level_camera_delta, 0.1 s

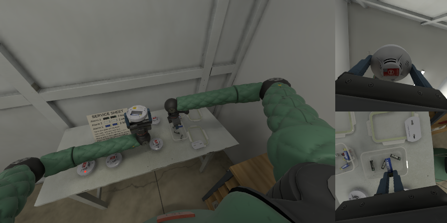R 64 625 521, 19 98 6, 28 0 -96, 13. L -148 380 399, 0 -100 0, -96 0 -29, 99. Base. Head -17 42. Camera 758, 0 68 74, 100 0 0

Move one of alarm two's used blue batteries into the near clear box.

R502554501501499499487 L500499500500500500490 B500500500 E501500
